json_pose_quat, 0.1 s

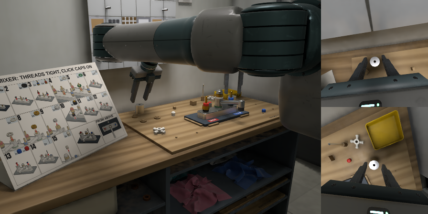R 704 -363 76, 0 -1 -100, -46 -89 1, 55. L 826 102 80, 47 2 -88, 5 -100 0, 55. Base. Camera -225 639 398, 81 -50 -29, -53 -85 0
{"right": {"position": [0.704, -0.363, 0.076], "rotation": [0.003, 0.972, -0.234, 0.001], "gripper": 0.055}, "left": {"position": [0.826, 0.102, 0.080], "rotation": [0.006, -0.970, -0.025, -0.241], "gripper": 0.055}, "base": [0.000, 0.000, 0.000]}

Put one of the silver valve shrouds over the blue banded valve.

{"right": {"position": [0.704, -0.362, 0.070]}, "left": {"position": [0.826, 0.101, 0.080]}}
